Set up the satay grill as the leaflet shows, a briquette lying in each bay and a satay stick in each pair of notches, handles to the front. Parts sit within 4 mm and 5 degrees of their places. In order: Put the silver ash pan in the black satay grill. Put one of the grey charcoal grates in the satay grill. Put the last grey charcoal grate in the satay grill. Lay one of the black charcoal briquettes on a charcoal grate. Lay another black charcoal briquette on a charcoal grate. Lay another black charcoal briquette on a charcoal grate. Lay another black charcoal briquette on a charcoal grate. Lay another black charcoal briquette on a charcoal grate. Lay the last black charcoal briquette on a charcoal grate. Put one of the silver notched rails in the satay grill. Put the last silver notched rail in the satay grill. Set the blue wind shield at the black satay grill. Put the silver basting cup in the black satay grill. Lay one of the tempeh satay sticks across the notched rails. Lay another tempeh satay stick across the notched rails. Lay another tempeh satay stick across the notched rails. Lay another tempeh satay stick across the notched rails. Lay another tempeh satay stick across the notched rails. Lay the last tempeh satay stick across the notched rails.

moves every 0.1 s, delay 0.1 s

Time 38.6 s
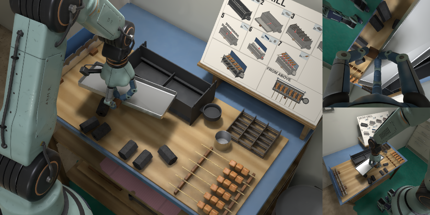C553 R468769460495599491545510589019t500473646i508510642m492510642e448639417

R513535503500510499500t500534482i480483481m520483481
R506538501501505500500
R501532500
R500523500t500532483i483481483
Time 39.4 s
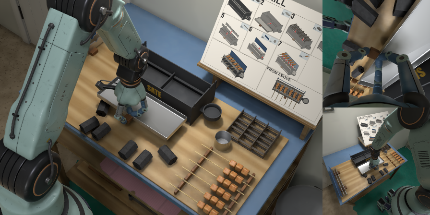C553 R475791462493599492559511580018t500475646i506512641m494512641e458652431

hold
R501500501499500501500
R502502502497500503500i484480483
R502503503495500504500
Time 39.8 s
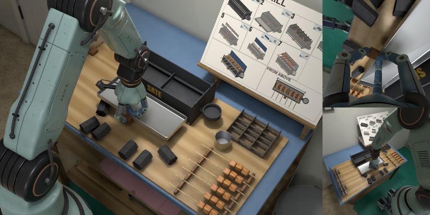C553 R475791462492599490559513580018t500474646i506512641m494512641e459653431

R502504504494500504500
R503504504494500504500
R503503504495500504500
R503502504497500502500
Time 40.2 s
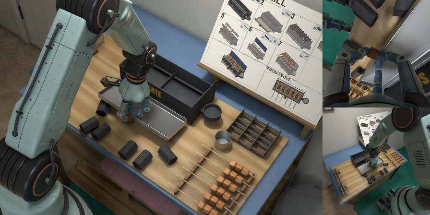C553 R476793463485597481558524578018t500474646i506512641m494511641e461658435

R502501503i485479484m516479483
R502499503
R502498503
R502498503
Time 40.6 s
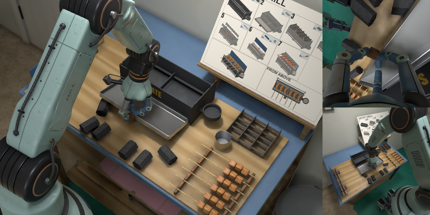C553 R477793465484597479557526578018t500474646i506511641m494511641e463660437

R502498503
R502499503501500499500
R502500503502500499500
R502501502502500499500
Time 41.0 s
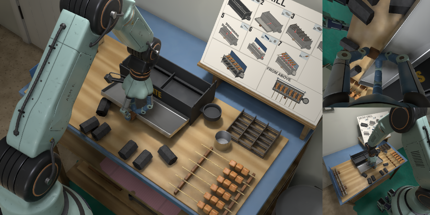C553 R478793466485597480557525578018t500474646i506511641m494511641e463660437

R502501501502500498500
R501502501502500498500
R501503502502500498500
R501503502503500498500
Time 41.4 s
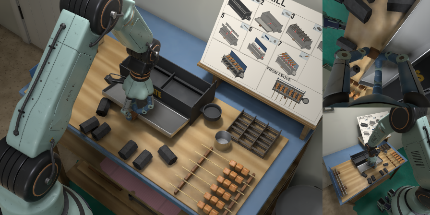C553 R478794467487598482558522578018t500474646i506511641m494511641e463660437

R501502502
Rt500532482i486478484m515479483
hold
hold
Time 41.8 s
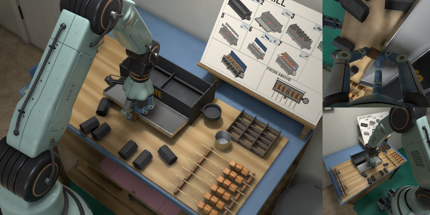C553 R479795468488598484558520579018t500474646i506511641m494511641e463660437

hold
hold
R504503504503501498500i487478485m514478484
R507507508505501497500
R508507511506500496500
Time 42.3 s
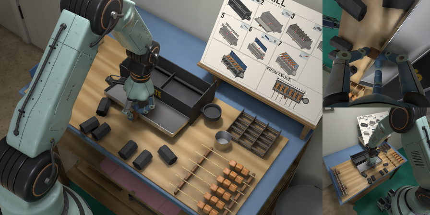C553 R480796469490599487559517579018t500474646i506511641m494511641e463661437

R509506512506500496500
R509506512506500496500
R509505512505500496500
R509504512504500497500t500532483i483482483m518482483
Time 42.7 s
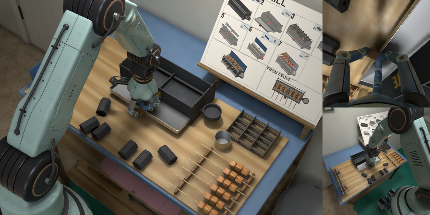C553 R484799474495600495560507580018t500474646i506511641m494511641e464662438

R508503511504500498500
R504502506
R501500501501500499500
R500499500
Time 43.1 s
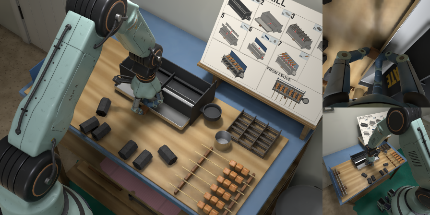C553 R487801478498600499560502580018t500474646i506512641m494512641e465664439

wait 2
R500500500500500500500t500517493i490490492m510490492
Rt500501500i499500500m501500500
Rt500498500i502501500m498501500
Rt500496500i503502500m497502500
